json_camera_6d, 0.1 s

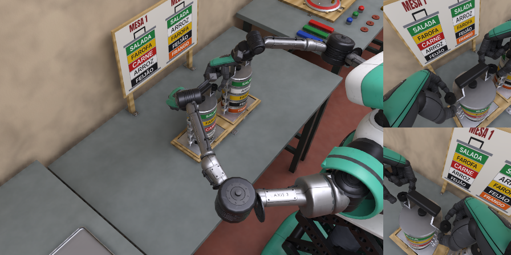R 83 -153 1389, -17 84 52, -88 -36 30, 18, tips 16 24 125, 15 70 125, 7 43 74, -10 40 66, -21 39 60. L -9 -71 1317, 27 45 85, 61 60 -51, 18, tips 15 -23 125, 15 -69 125, 6 -44 74, -10 -40 66, -21 -39 60. Base. Camera 1201, 0 -65 -76
{"right": {"position": [0.083, -0.153, 1.389], "rotation": [-0.437, 0.407, -0.802, -0.884, -0.360, 0.299], "gripper": 0.018, "thumb": [0.016, 0.024, 0.125], "index": [0.015, 0.070, 0.125], "middle": [0.007, 0.043, 0.074], "ring": [-0.010, 0.040, 0.066], "little": [-0.021, 0.039, 0.060]}, "left": {"position": [-0.009, -0.071, 1.317], "rotation": [0.741, -0.663, 0.111, 0.614, 0.601, -0.511], "gripper": 0.018, "thumb": [0.015, -0.023, 0.125], "index": [0.015, -0.069, 0.125], "middle": [0.006, -0.044, 0.074], "ring": [-0.010, -0.040, 0.066], "little": [-0.021, -0.039, 0.060]}, "base": [0.000, 0.000, 0.000]}

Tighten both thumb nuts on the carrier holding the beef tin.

{"right": {"position": [0.082, -0.155, 1.391], "rotation": [-0.242, 0.466, -0.851, -0.966, -0.200, 0.165], "gripper": 0.018, "thumb": [0.016, 0.024, 0.125], "index": [0.015, 0.071, 0.126], "middle": [0.007, 0.043, 0.074], "ring": [-0.010, 0.040, 0.066], "little": [-0.021, 0.039, 0.060]}, "left": {"position": [-0.008, -0.071, 1.319], "rotation": [0.501, -0.828, 0.250, 0.845, 0.407, -0.347], "gripper": 0.018, "thumb": [0.015, -0.024, 0.124], "index": [0.015, -0.070, 0.125], "middle": [0.006, -0.043, 0.074], "ring": [-0.010, -0.040, 0.066], "little": [-0.021, -0.039, 0.060]}, "base": [0.000, 0.000, 0.001]}
